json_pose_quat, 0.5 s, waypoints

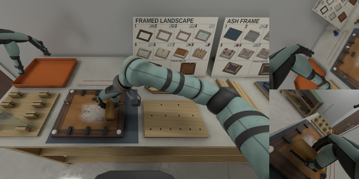R 399 100 931, 0 4 -100, -1 100 4, 32, tips 11 16 104, 18 60 105, 4 61 105. L 459 317 1102, 0 0 -100, -95 30 0, 81, tips 13 10 103, 18 -89 104, 3 -89 105. Base. Head 0 41. Camera 162 2 1327, 63 0 -78, 0 -100 0
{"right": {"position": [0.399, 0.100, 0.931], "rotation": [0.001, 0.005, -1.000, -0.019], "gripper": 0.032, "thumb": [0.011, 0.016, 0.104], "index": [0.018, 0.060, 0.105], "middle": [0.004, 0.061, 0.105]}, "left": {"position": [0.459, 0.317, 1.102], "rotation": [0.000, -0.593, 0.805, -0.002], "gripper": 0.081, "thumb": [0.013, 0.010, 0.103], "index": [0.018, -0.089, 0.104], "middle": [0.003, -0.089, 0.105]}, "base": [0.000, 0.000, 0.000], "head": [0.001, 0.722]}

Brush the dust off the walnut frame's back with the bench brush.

{"right": {"position": [0.400, 0.102, 0.928], "rotation": [-0.001, 0.002, -1.000, -0.021], "gripper": 0.016, "thumb": [0.014, 0.033, 0.100], "index": [0.017, 0.049, 0.102], "middle": [0.004, 0.055, 0.104]}, "left": {"position": [0.460, 0.317, 1.102]}}
